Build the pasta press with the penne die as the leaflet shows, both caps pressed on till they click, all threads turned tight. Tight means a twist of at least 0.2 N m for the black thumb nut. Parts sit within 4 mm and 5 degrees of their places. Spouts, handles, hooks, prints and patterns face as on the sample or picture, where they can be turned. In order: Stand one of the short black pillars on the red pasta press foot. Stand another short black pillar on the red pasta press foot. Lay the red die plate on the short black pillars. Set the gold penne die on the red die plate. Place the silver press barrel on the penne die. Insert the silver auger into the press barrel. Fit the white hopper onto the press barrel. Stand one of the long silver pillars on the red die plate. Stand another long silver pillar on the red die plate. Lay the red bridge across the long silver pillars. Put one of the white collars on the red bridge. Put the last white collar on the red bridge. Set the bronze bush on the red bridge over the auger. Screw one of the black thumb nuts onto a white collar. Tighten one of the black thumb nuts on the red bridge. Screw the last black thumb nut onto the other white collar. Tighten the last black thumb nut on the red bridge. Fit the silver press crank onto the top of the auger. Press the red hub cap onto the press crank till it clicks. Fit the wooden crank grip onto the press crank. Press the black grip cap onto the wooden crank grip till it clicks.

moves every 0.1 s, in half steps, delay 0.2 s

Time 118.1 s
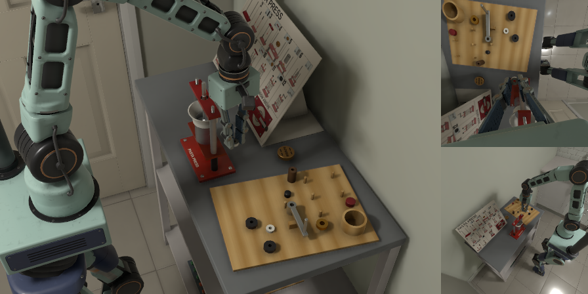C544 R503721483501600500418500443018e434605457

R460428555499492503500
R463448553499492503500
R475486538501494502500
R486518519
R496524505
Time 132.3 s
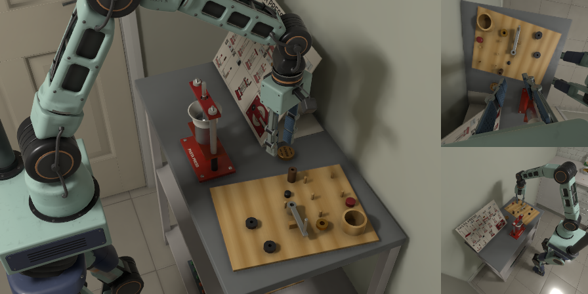C544 R532722474499600501427500432043e453613461

R568550432499504498500
R566554433501504497500
R562562438501506497500
R544570457
R523574477
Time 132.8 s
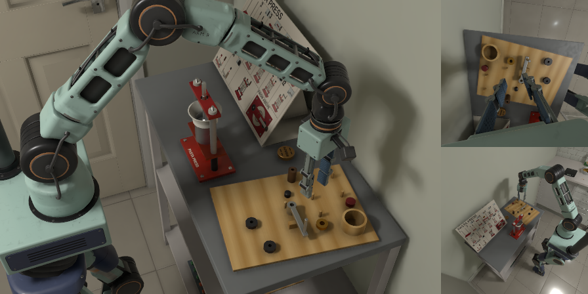C544 R550737455499600500424500434043e471625458

R510560493
R503542498
R500526500
R500512500
R498504501
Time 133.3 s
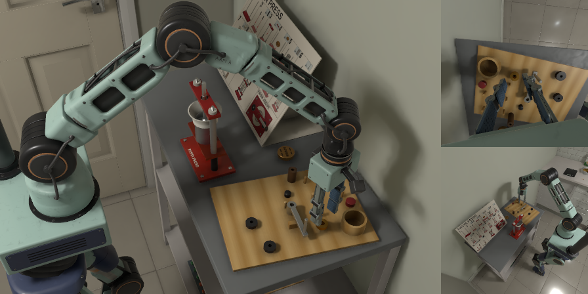C544 R555753450500600500424500435043e481635456

hold
hold
hold
R500516500
R500532500
R500538500
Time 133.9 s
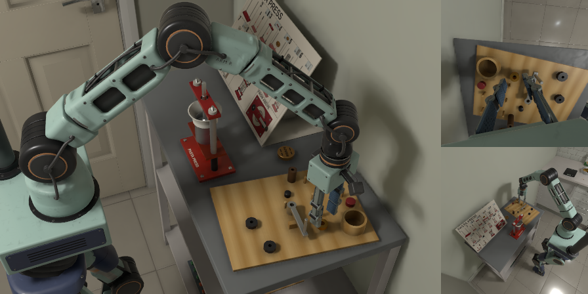C544 R555754450500600500424500435043e481635456

R500528500
R500516500
R500504500
hold
R500498500500500500472
